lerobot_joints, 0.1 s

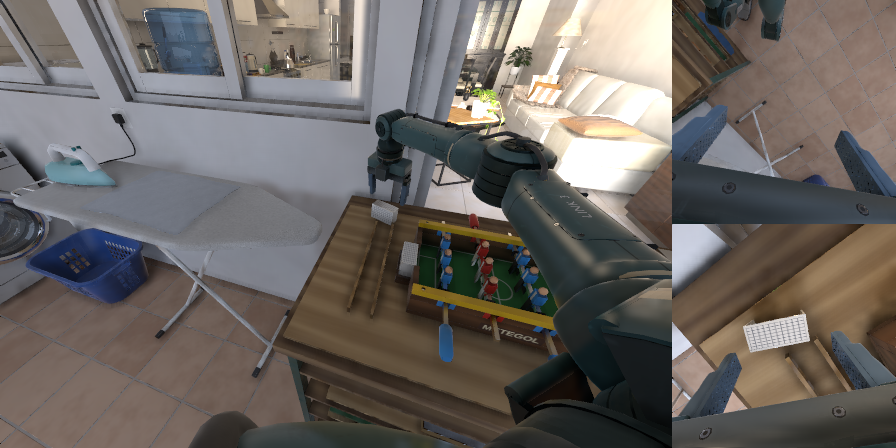R joints 92 35 -95 41 86 -85 -112, 629 -408 107, 7 -14 -99, -88 -47 1, 92. L joints 3 135 40 116 149 -97 46, 266 232 394, 0 0 -100, 0 100 0, 110. Torso joints 401. Base. Head -22 38. Camera 110 -32 482, 73 -30 -61, -37 -93 0
{"right_j1.pos": 91.6, "right_j2.pos": 35.1, "right_j3.pos": -95.2, "right_j4.pos": 41.2, "right_j5.pos": 85.8, "right_j6.pos": -85.2, "right_j7.pos": -111.6, "right_grip.pos": 84, "left_j1.pos": 2.7, "left_j2.pos": 135.3, "left_j3.pos": 40.0, "left_j4.pos": 115.8, "left_j5.pos": 149.1, "left_j6.pos": -97.4, "left_j7.pos": 46.4, "left_grip.pos": 100, "t1.pos": 401.0, "forward.pos": 0.0, "left.pos": 0.0, "turn_left.pos": 0.0, "pan.pos": -22.0, "tilt.pos": 37.9}

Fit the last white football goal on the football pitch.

{"right_j1.pos": 90.8, "right_j2.pos": 32.5, "right_j3.pos": -94.9, "right_j4.pos": 36.0, "right_j5.pos": 85.6, "right_j6.pos": -84.4, "right_j7.pos": -113.5, "right_grip.pos": 84, "left_j1.pos": 2.7, "left_j2.pos": 135.3, "left_j3.pos": 40.0, "left_j4.pos": 115.8, "left_j5.pos": 149.1, "left_j6.pos": -97.4, "left_j7.pos": 46.4, "left_grip.pos": 100, "t1.pos": 401.0, "forward.pos": -0.1, "left.pos": -0.1, "turn_left.pos": 0.0, "pan.pos": -21.9, "tilt.pos": 37.9}
